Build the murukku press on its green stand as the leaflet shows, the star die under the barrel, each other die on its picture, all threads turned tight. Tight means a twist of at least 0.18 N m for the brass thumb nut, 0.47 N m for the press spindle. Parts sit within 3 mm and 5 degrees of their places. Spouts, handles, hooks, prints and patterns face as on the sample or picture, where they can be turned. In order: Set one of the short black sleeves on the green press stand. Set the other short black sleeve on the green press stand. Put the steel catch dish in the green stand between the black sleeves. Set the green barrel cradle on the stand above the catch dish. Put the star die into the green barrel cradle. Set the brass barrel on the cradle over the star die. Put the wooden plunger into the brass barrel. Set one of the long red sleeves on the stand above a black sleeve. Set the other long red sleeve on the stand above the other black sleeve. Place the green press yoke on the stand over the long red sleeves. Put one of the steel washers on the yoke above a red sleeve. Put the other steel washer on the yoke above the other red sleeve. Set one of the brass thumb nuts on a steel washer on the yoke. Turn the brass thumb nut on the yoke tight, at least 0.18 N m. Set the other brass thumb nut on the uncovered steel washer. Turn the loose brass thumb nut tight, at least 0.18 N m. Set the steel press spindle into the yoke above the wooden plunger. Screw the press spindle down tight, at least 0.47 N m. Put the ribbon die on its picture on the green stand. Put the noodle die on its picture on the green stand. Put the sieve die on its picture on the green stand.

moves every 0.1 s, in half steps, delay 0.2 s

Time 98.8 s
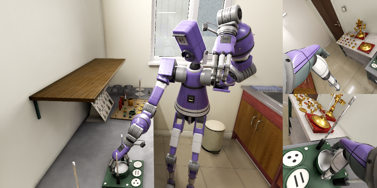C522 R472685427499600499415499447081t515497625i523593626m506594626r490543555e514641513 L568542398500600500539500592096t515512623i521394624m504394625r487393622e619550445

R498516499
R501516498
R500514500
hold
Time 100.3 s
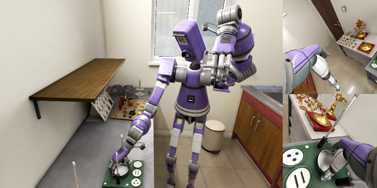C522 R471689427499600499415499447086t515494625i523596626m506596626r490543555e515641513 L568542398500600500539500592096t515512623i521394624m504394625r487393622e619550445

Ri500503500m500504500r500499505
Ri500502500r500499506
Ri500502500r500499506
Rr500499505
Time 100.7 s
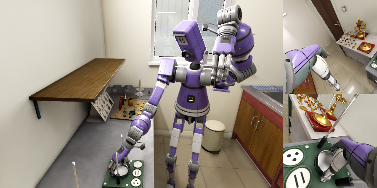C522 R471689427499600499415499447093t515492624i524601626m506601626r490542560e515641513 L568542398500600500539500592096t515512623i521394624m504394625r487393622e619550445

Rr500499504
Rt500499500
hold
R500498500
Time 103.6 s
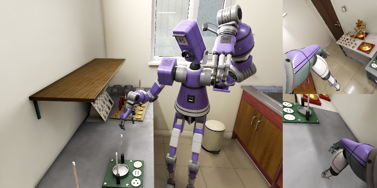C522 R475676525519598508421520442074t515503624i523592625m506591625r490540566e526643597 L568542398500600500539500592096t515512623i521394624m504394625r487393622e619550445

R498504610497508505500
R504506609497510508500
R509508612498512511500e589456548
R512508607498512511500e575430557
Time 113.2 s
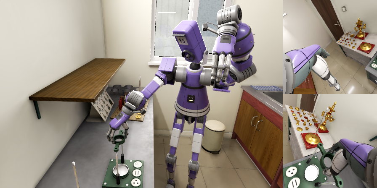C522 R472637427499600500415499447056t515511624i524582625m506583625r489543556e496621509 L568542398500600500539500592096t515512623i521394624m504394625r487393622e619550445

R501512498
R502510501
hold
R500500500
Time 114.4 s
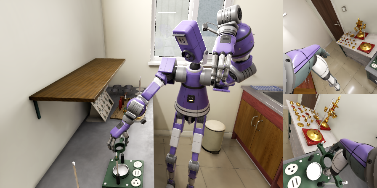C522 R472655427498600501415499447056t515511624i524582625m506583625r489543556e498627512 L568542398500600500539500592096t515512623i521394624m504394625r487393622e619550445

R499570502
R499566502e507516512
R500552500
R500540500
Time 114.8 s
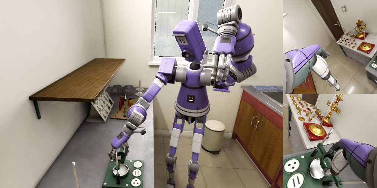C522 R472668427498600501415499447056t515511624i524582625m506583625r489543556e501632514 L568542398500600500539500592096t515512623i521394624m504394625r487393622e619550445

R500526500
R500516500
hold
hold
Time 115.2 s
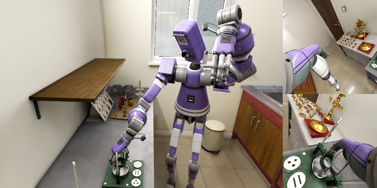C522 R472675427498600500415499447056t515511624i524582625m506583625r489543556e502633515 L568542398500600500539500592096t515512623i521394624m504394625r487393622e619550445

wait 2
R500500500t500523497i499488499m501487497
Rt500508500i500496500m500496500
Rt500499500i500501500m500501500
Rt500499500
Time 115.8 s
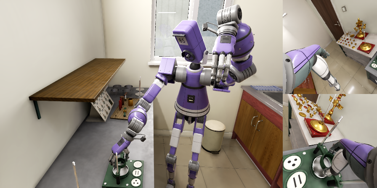C522 R472675427498600500415499447057t515510624i524582625m506583625r489543556e502634515 L568542398500600500539500592096t515512623i521394624m504394625r487393622e619550445

Rt500499500i500502500m500502500
Rt500499500i500502500m500502500
Rt500495500i500506500m500505500r500499502
Rt500494500i500507500m500506500r500499505
Rt500496500i500505500m500504500r501498506
Rr501498506
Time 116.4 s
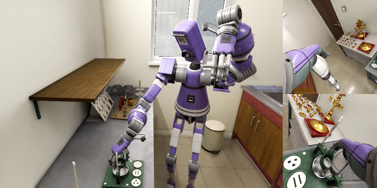C522 R472675427498600500415499447070t515504625i524589626m506589626r489542558e502634515 L568542398500600500539500592096t515512623i521394624m504394625r487393622e619550445

Rr500499505
hold
Rt500501500r500500502
hold
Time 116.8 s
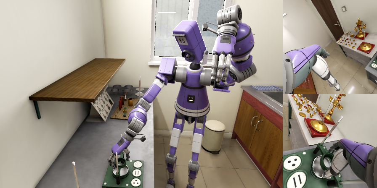C522 R472675427498600500415499447073t515503625i524591626m506591626r490540566e502634515 L568542398500600500539500592096t515512623i521394624m504394625r487393622e619550445

hold
R500486500
R501468503t500502500i500498500m500497500
R500444507499502497500t500504500i500496500m500495500
R499422516501506496500t500504500i500496500m500495500
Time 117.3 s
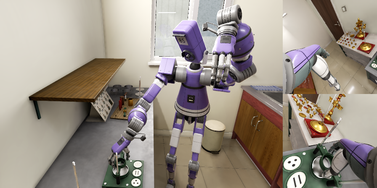C522 R472670427498600500415499447070t515504625i524590626m506589626r490540566e501633515 L568542398500600500539500592096t515512623i521394624m504394625r487393622e619550445

R498414532502508494500t500504500i500496500m500496500
R496416545502510494500t500501500i500499500m500499500
R496440560502514494500t500508500i500496500m500496499r500500499e472492527
R496462574502516494500t500501500i500498500m500499500r500500501
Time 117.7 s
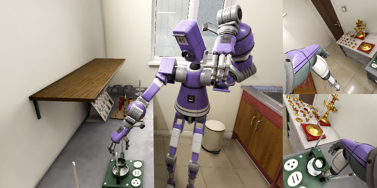C522 R472654433502600500413502451063t515508625i524586626m506585626r490540566e497630517 L568542398500600500539500592096t515512623i521394624m504394625r487393622e619550445

R497492587501516496500t500505500i500497500m500497500r500501500
R496512599499520497500t500498500i499500500m500501500r500500501
R494530602499520497500i500501500
R493538599499520497500i500501500
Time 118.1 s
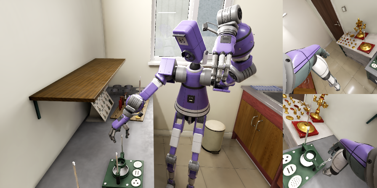C522 R471651454505600499406504465057t515511625i523583626m506583625r490540566e493633530 L568542398500600500539500592096t515512623i521394624m504394625r487393622e619550445

R493544599499520497500
R492546598501520498500
R491546600501522498500e510510593
R490542594501524498500e511504587
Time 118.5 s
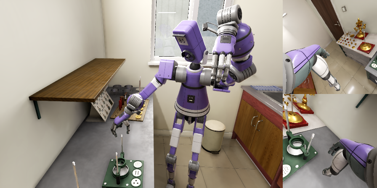C522 R469661476506600497402505480059t515510625i524584626m506584625r490540567e494639551 L568542398500600500539500592096t515512623i521394624m504394625r487393622e619550445

R488538596502528497500
R489532599502528497500
R491530603502530497500
R493526604502532497500
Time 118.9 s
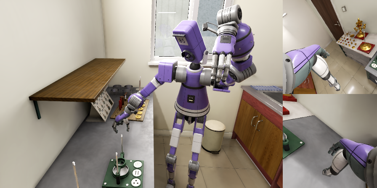C522 R467669498508600496400508500059t515510625i524584626m506584625r490540567e498640570 L568542398500600500539500592096t515512623i521394624m504394625r487393622e619550445

R498524603504534498500
R504524602504534498500
R506524603504534498500e550496565
R507524601503534499500e554494560
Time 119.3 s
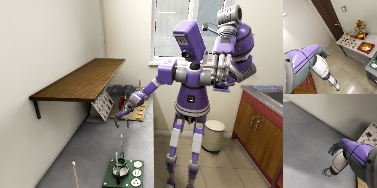C522 R467674521509600495404510526059t515510625i524584626m506584625r490540567e508640586 L568542398500600500539500592096t515512623i521394624m504394625r487393622e619550445

R504524602501536498500e557496555
R501526602502536497500
R498524603504536498500
R500520604504536498500
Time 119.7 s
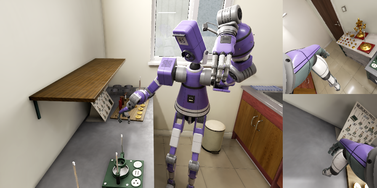C522 R467679540509599494413511548059t515510625i524584626m506584625r490540567e520639598 L568542398500600500539500592096t515512623i521394624m504394625r487393622e619550445

R510516600504536498500e554490534
R518512602504536498500e557486534
R528506598504534501500e564486531
R538502598505536503500e570486528
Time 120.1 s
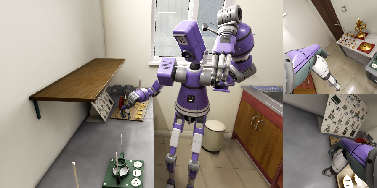C522 R470682566508599493432511572059t515510625i524584626m506584625r490540567e533637606 L568542398500600500539500592096t515512623i521394624m504394625r487393622e619550445

R543500594505534503500e574484523
R548500593505532503500e568468531
R551498592505532503500e554440548
R552498591506532502500e537426552
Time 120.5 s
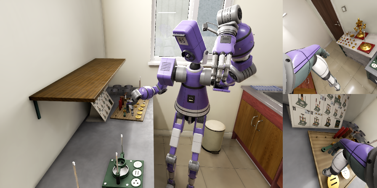C522 R478682584505600494449507586059t515510625i524584626m506584625r490540567e549632612 L568542398500600500539500592096t515512623i521394624m504394625r487393622e619550445

R553498589506532502500e533418548
R555498587507530504500e541426535
R554498585507530504500e555452515
R549502574506526502500e555472504
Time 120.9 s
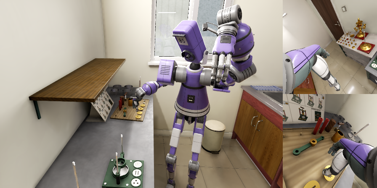C522 R490682605501600498472502596059t515510625i524584626m506584625r490540567e558615622 L568542398500600500539500592096t515512623i521394624m504394625r487393622e619550445

R535506555504520501500
R523510537503514499500
R510508517
hold
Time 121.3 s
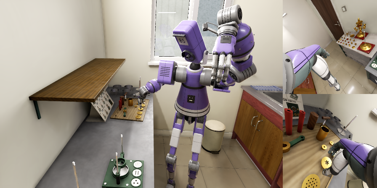C522 R499683618500600501488499599059t515510625i524584626m506584625r490540567e567612622 L568542398500600500539500592096t515512623i521394624m504394625r487393622e619550445

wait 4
R501500498
hold
hold
hold
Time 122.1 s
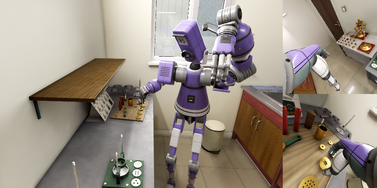C522 R499683618500600501488499599059t515510625i524584626m506584625r490540567e567612622 L568542398500600500539500592096t515512623i521394624m504394625r487393622e619550445

R500510500
R500522500
R500528500
R500528500
R500522500
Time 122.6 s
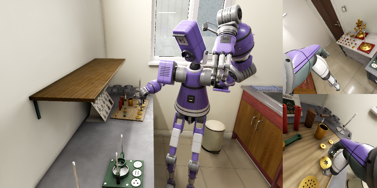C522 R499686618500600501488499599059t515510625i524584626m506584625r490540567e567614621 L568542398500600500539500592096t515512623i521394624m504394625r487393622e619550445

R500516500
hold
R500502500
Rt500502500i500497500m500497500
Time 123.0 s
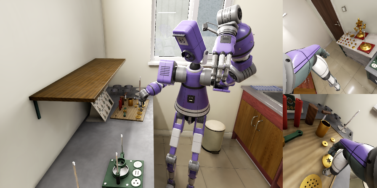C522 R499691618500600501488499599059t515510625i524584626m506584625r490540567e567616620 L568542398500600500539500592096t515512623i521394624m504394625r487393622e619550445

Rt500504500i500495500m500495500
Rt500505500i500495500m500495500
Rt500504500i500495500m500495500
Rt500504500i500495500m500495500
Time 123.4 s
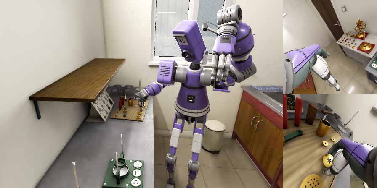C522 R499691618500600501488499599050t515514625i524579626m506579625r490540567e567616620 L568542398500600500539500592096t515512623i521394624m504394625r487393622e619550445

Rt500504500i500495500m500495500
Rt499500500i500499500m501500500
Rt500505499i500498499m500499499r500500499
Rt501510499i500497499m500497499r500500497
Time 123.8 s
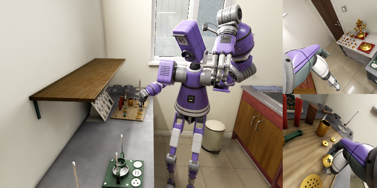C522 R499691618500600501488499599047t515514625i524576626m507576625r490540567e567616620 L568542398500600500539500592096t515512623i521394624m504394625r487393622e619550445

Rt501513498i499495499m500495499
Rt501511498m500495499r500500497
Rt501512499i499493500m500493499r500500497
Rr500500497
Ri500493499r500500497
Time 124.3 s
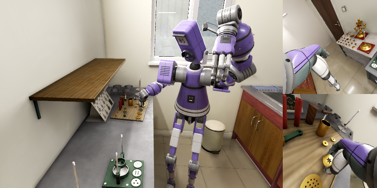C522 R499691618500600501488499599045t515516624i523576625m506576625r490540563e567616620 L568542398500600500539500592096t515512623i521394624m504394625r487393622e619550445

hold
R500498500t501512498m500495499r500501497
R498488499
R493476493500498500500e496486509
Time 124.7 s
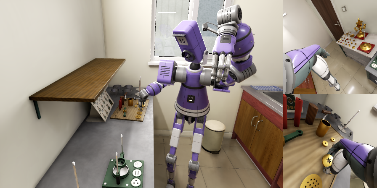C522 R499691618500600501488499599044t515516625i524575625m507575625r490540559e567616620 L568542398500600500539500592096t515512623i521394624m504394625r487393622e619550445

R478468478497494501500r500501498e476488510
R462468463496490499500
R449466444495484497500
R439468430495480497500
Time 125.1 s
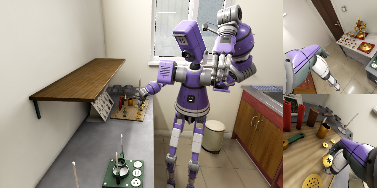C522 R494685613500600500483500599044t515516624i524575625m507575625r490542556e563614622 L568542398500600500539500592096t515512623i521394624m504394625r487393622e619550445

R435472420492478497500e422518498
R435476413492476497500e415518494
R442484410494476498500e415520486
R449492408494476498500e421526478
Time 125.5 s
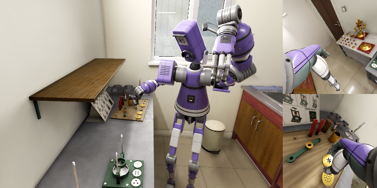C522 R482679598502600496469505595044t515516624i524575625m507575625r490542556e546618622 L568542398500600500539500592096t515512623i521394624m504394625r487393622e619550445

R457500403494474498500e424524473
R462506399494474501500e426524467
R469510399494474501500e431522463
R474512398494474501500e433520460
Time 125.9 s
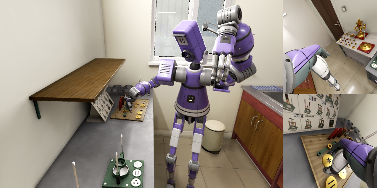C522 R471678574505600492450509586044t515516624i524575625m507575625r490542556e528624616 L568542398500600500539500592096t515512623i521394624m504394625r487393622e619550445

R478512396496474502500
R479510395497474501500
R478504396496474499500
R478498396496474499500e436508440
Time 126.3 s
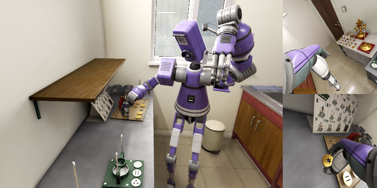C522 R465681551506599491433511574044t515516624i524575625m507575625r490542556e513629605 L568542398500600500539500592096t515512623i521394624m504394625r487393622e619550445

R477492395496476499500e435504435
R475488397496476499500e442504432
R478486393496476499500e448504427
R478486396497478501500t502512498i499494499m499494498r500501500e456504422
